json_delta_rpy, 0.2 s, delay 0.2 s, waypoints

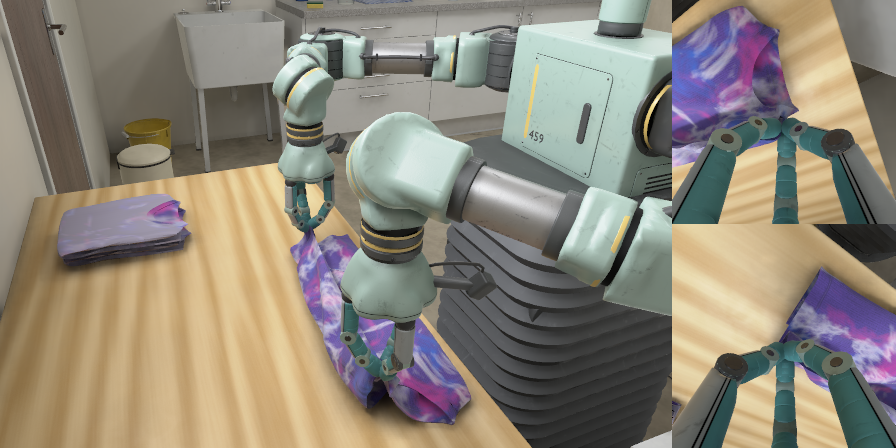R 484 -148 61, 0 -1 -100, 0 100 -1, 0, tips 0 -6 148, 7 3 147, -8 6 148. L 527 247 93, 0 0 -100, 0 100 0, 0, tips 0 6 148, 8 -7 147, -7 -1 146. Base. Camera 731 632 509, -31 -82 -49, -93 36 0

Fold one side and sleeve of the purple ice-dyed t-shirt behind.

{"right": {"position": {"x": -16.4, "y": 0.2, "z": -12.7}, "rotation": {"roll": 0.5, "pitch": -0.2, "yaw": 0.0}, "grip": 0.21, "thumb": {"thumb_x": 0.0, "thumb_y": 24.4, "thumb_z": -15.7}, "index": {"index_x": -27.3, "index_y": -14.5, "index_z": -21.5}, "middle": {"middle_x": 30.0, "middle_y": -18.8, "middle_z": -23.7}}, "left": {"position": {"x": -0.6, "y": 0.3, "z": 0.5}, "grip": 0.17, "thumb": {"thumb_x": 0.0, "thumb_y": -23.7, "thumb_z": -15.6}, "index": {"index_x": -26.6, "index_y": 18.3, "index_z": -22.0}, "middle": {"middle_x": 25.5, "middle_y": 11.5, "middle_z": -20.1}}}
